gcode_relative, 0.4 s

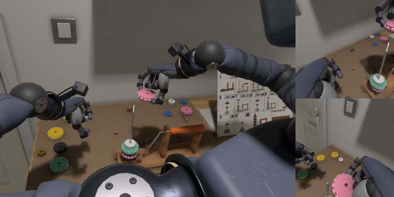R 452 53 289, -12 44 -89, 97 26 0, 34, tips 16 13 112, 16 80 112, 6 45 63, -10 42 56, -22 42 51. L 442 220 211, -12 -44 -89, -96 26 0, 26, tips 17 -18 107, 16 -76 108, 6 -43 74, -10 -40 66, -21 -39 60. Base. Camera -45 266 670, 74 -33 -58, -33 -94 11

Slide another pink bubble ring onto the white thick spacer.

T1 G91 G1 X-7.4 Y30.3 Z-4.1 A-2.9 B-6.3 C0.2 S19.1
T2 G91 G1 X0.0 Y0.0 Z0.0 A0.0 B0.0 C0.0 S26.6
